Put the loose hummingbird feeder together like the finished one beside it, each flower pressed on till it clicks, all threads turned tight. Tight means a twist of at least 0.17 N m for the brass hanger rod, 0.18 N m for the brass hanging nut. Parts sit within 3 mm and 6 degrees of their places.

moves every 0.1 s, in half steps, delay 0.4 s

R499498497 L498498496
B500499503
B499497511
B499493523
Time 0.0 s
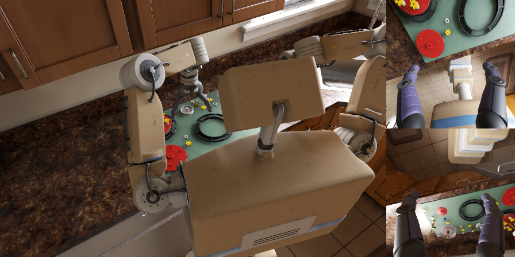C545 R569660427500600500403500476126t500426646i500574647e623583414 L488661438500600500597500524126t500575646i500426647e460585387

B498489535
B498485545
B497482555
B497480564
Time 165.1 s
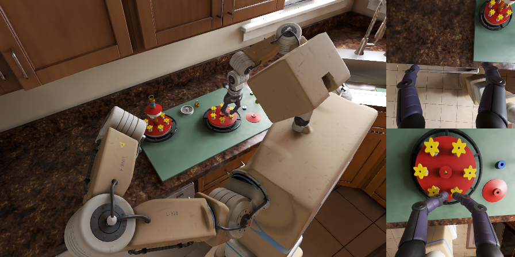C545 R534703484493598516591500541006t500488647i500511647e587613488 L430654376472588538581500559126t500575646i500426647e456597296

R500500500
R500504500
R502508501
R502510501
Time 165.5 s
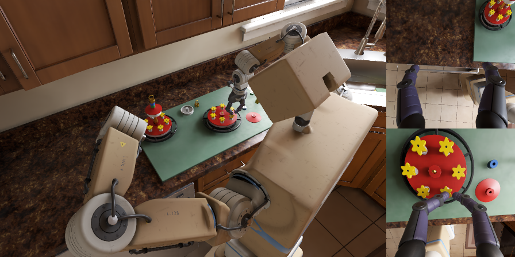C545 R537704486493598516591500541005t500489646i500511647e589613488 L430654376472588538581500559126t500575646i500426647e456597296

R503512499
R504514500t500498501
Rt500497502
hold
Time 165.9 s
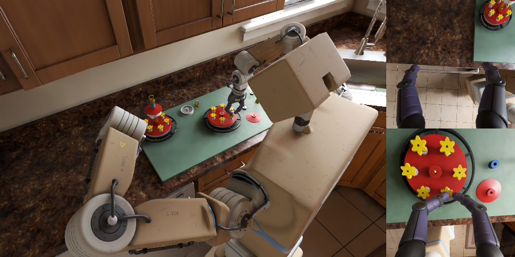C545 R537704486493598516591500541005t500490645i500511647e588613488 L430654376472588538581500559126t500575646i500426647e456597296

R506498501t500495503
R508486507t500494504
R508486530
R508488553t500499501
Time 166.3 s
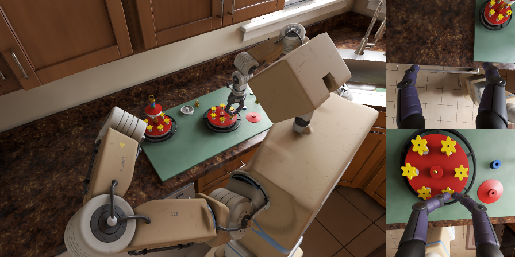C545 R536705486492598516591501541002t500492644i500511647e588614488 L430654375472588538581500559126t500575646i500426647e456597296

R511496562t500502499
R509500552
R507500532
Rt500501499
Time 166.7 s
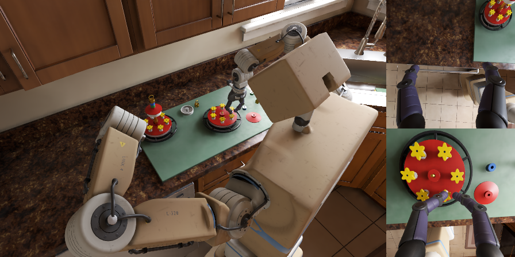C545 R537704490493599516591500541008t500486648i500511647e589613488 L430654376472588538581500559126t500575646i500426647e456597296

hold
hold
hold
R503498499
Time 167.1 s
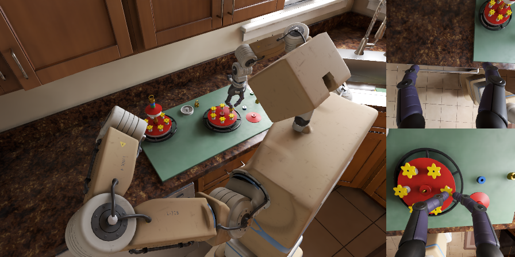C545 R538704499493599516591500541006t500489647i500511647e593614490 L430654376472588538581500559126t500575646i500426647e456597296

R502500501
R502502501
R503504499
R503506499
R503510499
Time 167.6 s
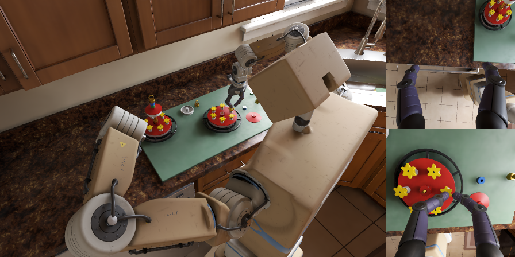C545 R538704499493598516591500541005t500489646i500511647e593614490 L430654376472588538581500559126t500575646i500426647e456597296

R503512499
R504514500
R506514501
R509512501t500496502
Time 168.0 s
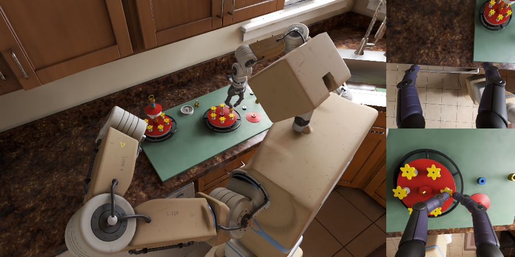C545 R538705499493598516591500541004t500490645i500511647e592615490 L430654375472588538581500559126t500575646i500426647e456597296

R509506501t500495503
R509498501
R507488500t500495503
R505480499t500496503
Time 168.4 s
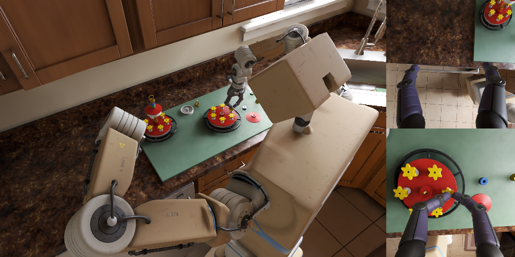C545 R537705499492598516591501541002t500492644i500511647e592616490 L430654375472588538581500559126t500575646i500426647e456597296

R503480499t500499501
Rt500502499
hold
hold
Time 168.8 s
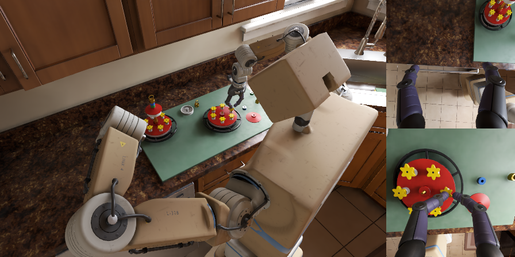C545 R538703499493598516591500541008t500487647i500511647e593614490 L430654376472588538581500559126t500575646i500426647e456597296

R508472507498498499500t500495499i500505500e503482495
R516446521498496499500t500490500i500510500e516470493
R534438550495490497500e533472496
R553452577491482495500e535484499
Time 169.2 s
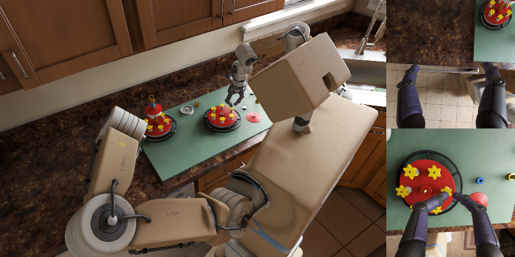C545 R538702499493598516591500541006t500488646i500511647e593614489 L430654376472588538581500559126t500575646i500426647e456597296

R570474591490478494500e533496503
R581494591491478495500e527506506
R586508587491480495500
R588512579492480493500
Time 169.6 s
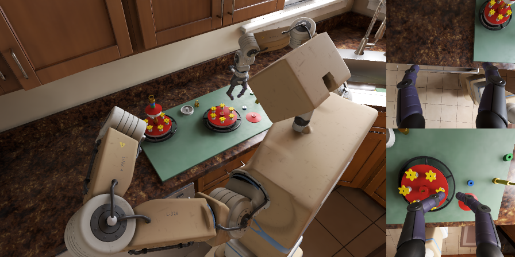C545 R542693506494599513589500546023t500480646i500519647e597609489 L430654375472588538581500559126t500575646i500426647e456597296

R594514552492478493500
R595514520493478492500
R574520497496484495500
R545526487498490496500
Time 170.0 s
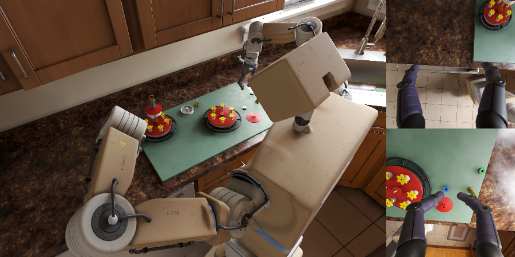C545 R558692525496600505581501559025t500479646i500521647e604610490 L430654376472588538581500559126t500575646i500426647e456597296

R517518487
hold
hold
hold
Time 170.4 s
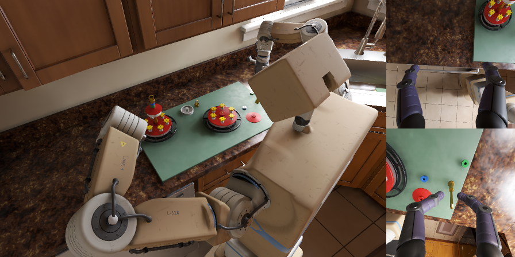C545 R575697529499600500573501569025t500479646i500521647e612613491 L431654376472588538581500559126t500575646i500426647e456597296

hold
hold
R504514498
R501528498
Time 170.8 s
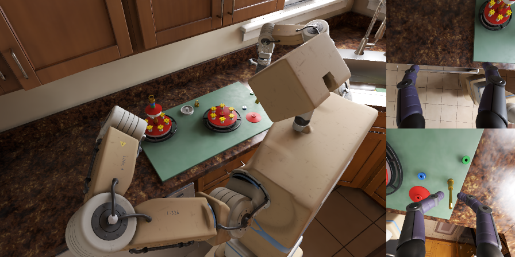C545 R575698528500600500572500569025t500479646i500521647e612613491 L430654376472588538581500559126t500575646i500426647e456597296

R501536498
R501536498
R502534497
R502530497e496526507
R502518497
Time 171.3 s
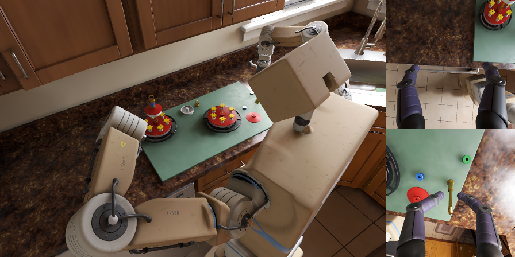C545 R575702528500600500572500569025t500479646i500521647e612615492 L430654376472588538581500559126t500575646i500426647e456597296

hold
hold
hold
hold
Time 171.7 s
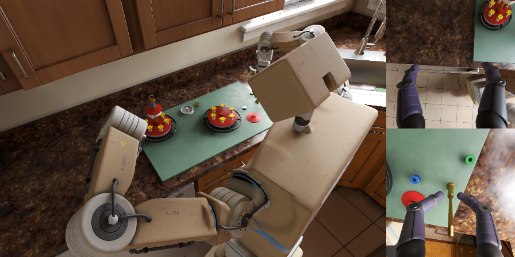C545 R576710528500600500572500569025t500479646i500521647e612620493 L430654376472588538581500559126t500575646i500426647e456597296

hold
R499496497
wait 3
Rt500506500i500495500
hold
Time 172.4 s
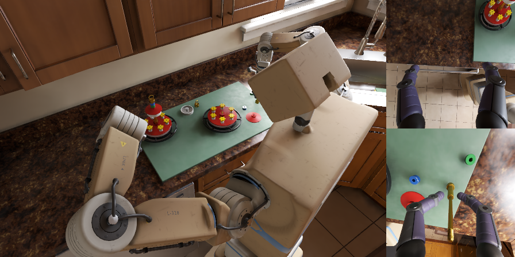C545 R575710528500600500572500569025t500479646i500521647e612620493 L430654376472588538581500559126t500575646i500426647e456597296

Rt500506500i500495500
Rt500506500i500495500
Rt500506500i500495500
Rt500506500i500495500
Rt500502499i500498499
Rt500506497i500491496
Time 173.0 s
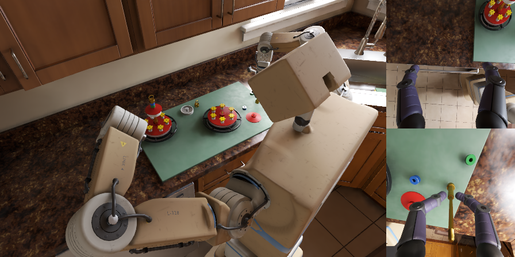C545 R575710528500600500572500569015t500485646i500516647e612620493 L430654376472588538581500559126t500575646i500426647e456597296

Rt500511494i500484492
Rt500513494i500480491
hold
hold
R502466497
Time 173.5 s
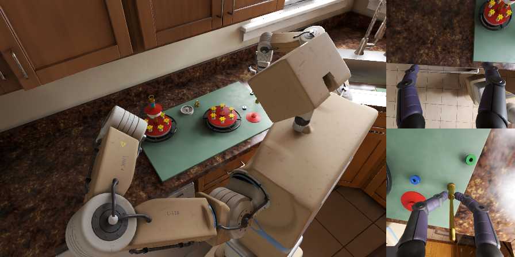C545 R575710528500600500572500569009t500488646i500514647e612620493 L430654376472588538581500559126t500575646i500426647e456597296

R497438494500498500500
R473426479500490500500
R444434461500482500500
R421452445500476500500
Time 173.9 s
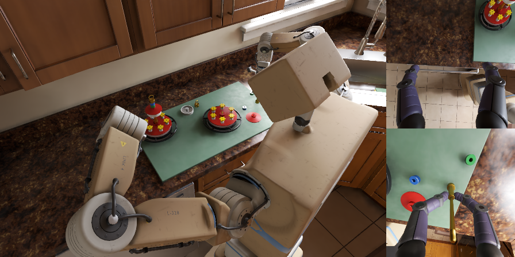C545 R575708528500600500572500569007t500489646i500513646e613619493 L430654376472588538581500559126t500575646i500426647e456597296

R408468435500472500500
R406480434500472500500
R406480434500472500500
R405480433500470500500
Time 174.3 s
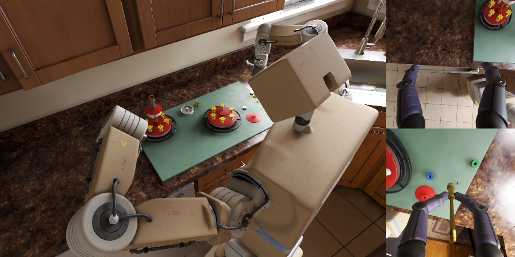C545 R568696523500600500566500575007t500489646i500513646e611613491 L431654376472588538581500559126t500575646i500426647e456597296

R406480434500470500500e418476471
R405480433499470502500e414474461
R415480439499474502500e421482461
R437494454499480502500e438496471
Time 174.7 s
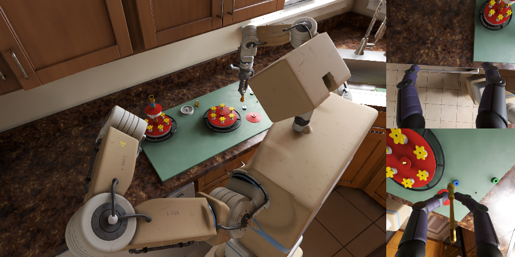C545 R549692510501600501550499587007t500489646i500513646e598609489 L430654376472588538581500559126t500575646i500426647e456597296

R460506472499486502500e458506485
R484508488
hold
R505498499
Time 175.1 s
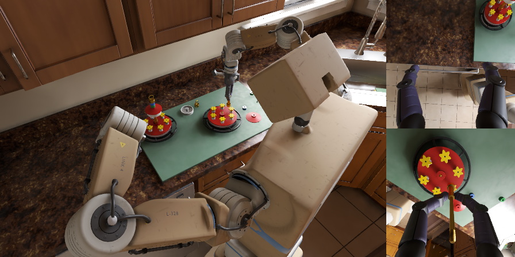C545 R530689497500600500532499595007t500489646i500513646e582605482 L430654376472588538581500559126t500575646i500426647e456597296

hold
hold
hold
hold
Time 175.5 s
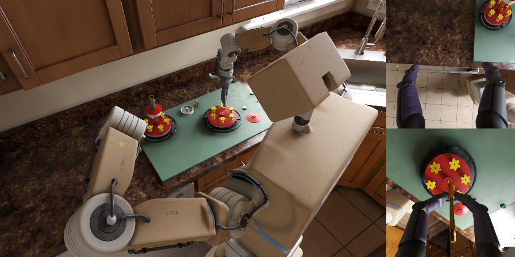C545 R526691494500600500527500596007t500489646i500513646e578605480 L430654376472588538581500559126t500575646i500426647e456597296

R503498502
R505498503
hold
hold
hold
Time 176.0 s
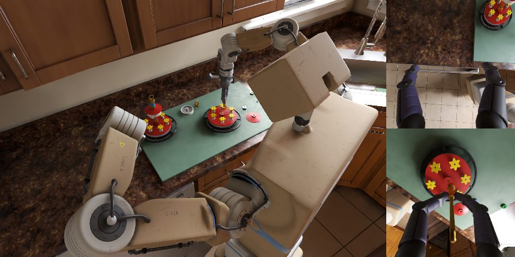C545 R526691494500600500527500596007t500489646i500513646e578605480 L430654376472588538581500559126t500575646i500426647e456597296

R493500489
R483504481
R486508485
R497510494
R503512499
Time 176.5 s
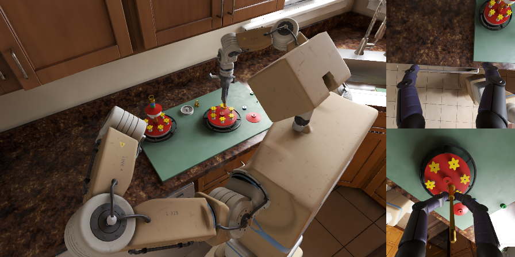C545 R526691494500600500527500596007t500489646i500513646e577605480 L430654376472588538581500559126t500575646i500426647e456597296

R504512500
hold
R504500498500500500500
hold
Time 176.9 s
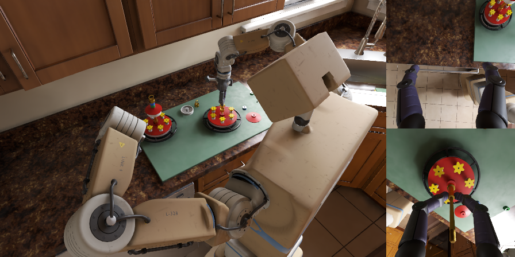C545 R523693492500600500527500596007t500489646i500513646e575606479 L430654376472588538581500559126t500575646i500426647e456597296

hold
hold
hold
R503500499500502500500i500483493
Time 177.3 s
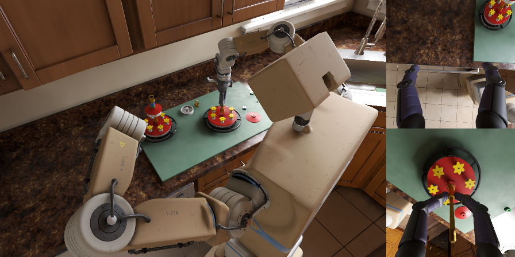C545 R523695492500600500527500596007t500489646i500513646e575608480 L430654376472588538581500559126t500575646i500426647e456597296

R503506499500506500500t500511495i500484493
R504508498500516500500t500510496i500485494
R505504499500528500500t500509496i500486494
R504502498500552500500
R504502498500584500500
R504500498500608500500i500486495
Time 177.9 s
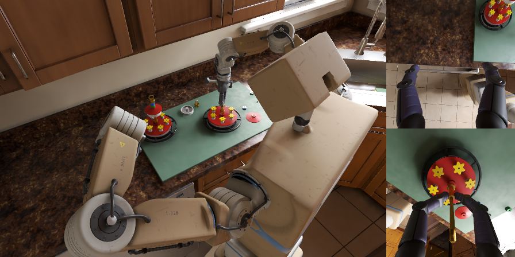C545 R523696492500600500530500595007t500489646i500513646e575608480 L430654376472588538581500559126t500575646i500426647e456597296

R505500499500618500500t500508497i500486495
R505500499500618500500
R505500499500618500500
R506500497500618500500i500487495
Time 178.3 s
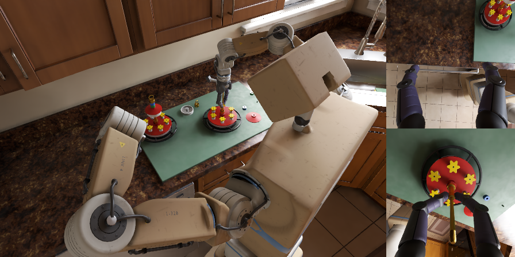C545 R523696492500600500568500573007t500489646i500513646e575611481 L430654376472588538581500559126t500575646i500426647e456597296

R505500496500620500500
R505500496501618498500
R505500496501616498500
R505500496500618500500
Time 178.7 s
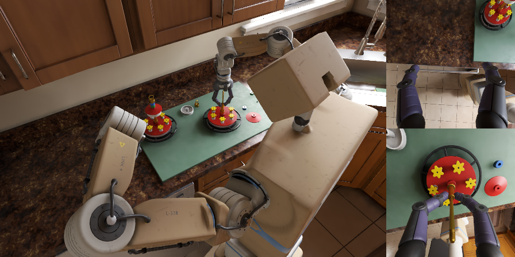C545 R523696493500600500600500500008t500489646i500513646e575615483 L430654376472588538581500559126t500575646i500426647e456597296

R505500496500618500500
R505500496500620500500
R505498496500620500500
R505500496500620500500
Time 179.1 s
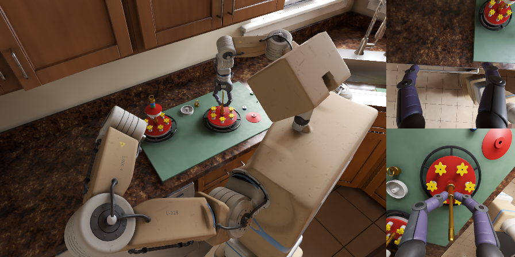C545 R523696493500600500568500427008t500488646i500512646e575618484 L430654376472588538581500559126t500575646i500426647e456597296

R503500495500620500500
R503500495500618500500
R503500495500620500500
R503498495500618500500
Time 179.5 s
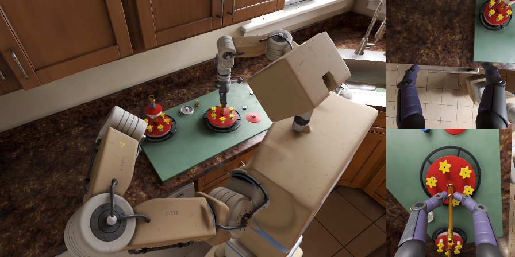C545 R523696493500600500491500400008t500488646i500512646e575618484 L430654376472588538581500559126t500575646i500426647e456597296

R503498495500620500500
R503500495499620502500
R503500495499620502500
R503498495500620500500
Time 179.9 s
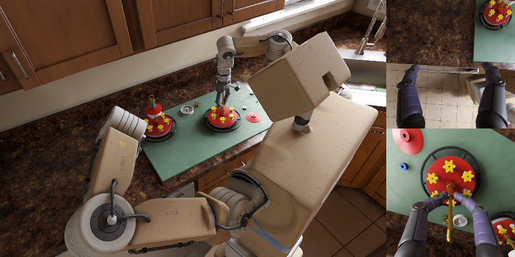C545 R524696493500600501421501438008t500488646i500512646e575617483 L430654376472588538581500559126t500575646i500426647e456597296

R502498497500618500500
R502500497500618500500
R502500497502616501500
R502498497502592501500
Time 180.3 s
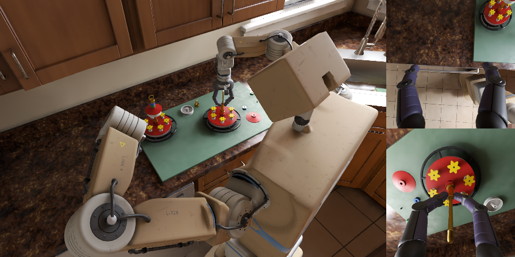C545 R524696493500600500401500517008t500488646i500512646e575618484 L430654376472588538581500559126t500575646i500426647e456597296

R502498497500550500500
hold
hold
R503498499t500507497i500491497
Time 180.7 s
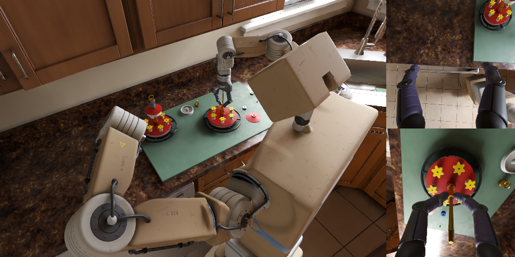C545 R524696493500600500437500578008t500489646i500513646e575618484 L430654376472588538581500559126t500575646i500426647e456597296

R504498500502496501500t500502499i500497499e499494497
R504498500502490501500t500499500i500501500e500488496
R504498500500478500500t500497500i500503500e500482493
R502498501499442502500t500496500i500504500e497464485
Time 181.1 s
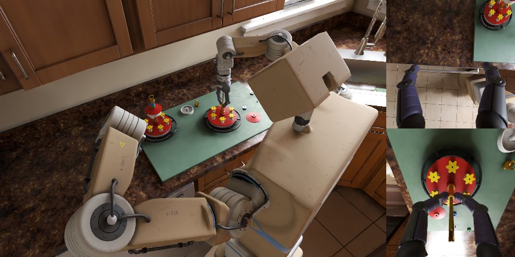C545 R524696493501600500456500590008t500489646i500513646e574618483 L430654376472588538581500559126t500575646i500426647e456597296

R503498502499404502500
R505496499499380502500i500501500
R505496499500376500500t500498500
R504498500500378500500
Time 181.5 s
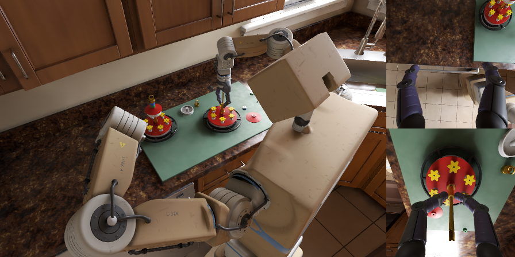C545 R523696493500600500439500579014t500485646i500516647e575613482 L430654376472588538581500559126t500575646i500426647e456597296

R503498499500378500500
R503498499500376500500e493498496
R503496499500378500500
R503498499500378500500e494502499
